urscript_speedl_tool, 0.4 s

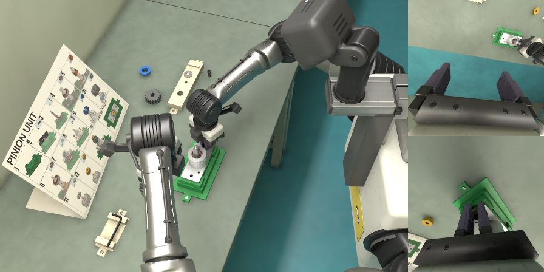R -68 1217 798, 0 100 0, 66 0 -76, 12. L -143 886 501, -4 100 8, 34 -6 94, 94. Base. Camera 1285, -5 83 56, 100 6 0

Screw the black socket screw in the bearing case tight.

speedl(in_tool([-0.004, 0.016, 0.000, -0.01, 0.00, 1.16]), a=5) # right
rq_move(182) # right
speedl(in_tool([0.000, 0.000, 0.000, 0.00, 0.00, 0.00]), a=5) # left
rq_move(0) # left
set_base([0.000, 0.000, 0.000])
